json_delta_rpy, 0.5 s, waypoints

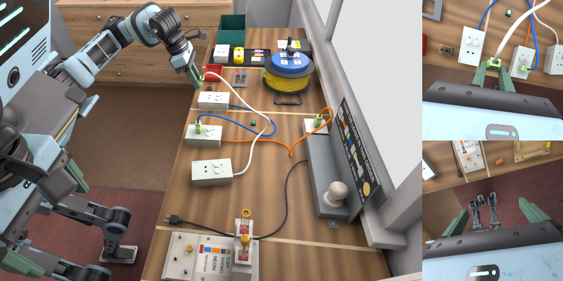R 389 -187 315, 0 0 -100, 0 -100 0, 110. L 470 409 153, 38 -2 -92, 2 -100 3, 27. Base. Camera 634 -314 634, -12 68 -72, 99 13 -5

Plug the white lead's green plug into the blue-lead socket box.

{"right": {"position": {"x": 0.3, "y": 0.0, "z": -0.2}}, "left": {"position": {"x": 18.0, "y": 59.7, "z": -60.5}, "rotation": {"roll": 1.5, "pitch": -12.5, "yaw": -1.3}, "grip": 0.00}, "base": {"forward": 0.0, "left": 0.1, "turn_left": 0.0}}
